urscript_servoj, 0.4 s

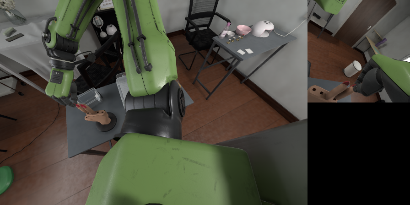R joints -25 128 118 40 61, 411 -219 996, 18 18 -97, -7 98 17, 0, tips 15 41 125, 17 53 125, 6 45 62, -10 43 56. Torso joints 623. Base. Head -82 60. Camera 60 -66 1361, 7 -49 -87, -99 -14 0
servoj([-0.4390, 2.2278, 2.0514, 0.7041, 1.0574])
rq_move(255)
set_thumb([0.015, 0.041, 0.125])
set_index([0.017, 0.053, 0.125])
set_middle([0.006, 0.045, 0.062])
set_ring([-0.010, 0.043, 0.056])
set_torso([0.623])
set_base([0.000, 0.000, 0.0000])
set_head([-1.4272, 1.0558])

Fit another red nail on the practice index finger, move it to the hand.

servoj([-0.4577, 2.2254, 2.0573, 0.6790, 1.0358])
set_thumb([0.019, 0.058, 0.118])
set_index([0.019, 0.036, 0.118])
set_base([0.000, 0.000, -0.0001])
set_head([-1.4245, 1.0554])
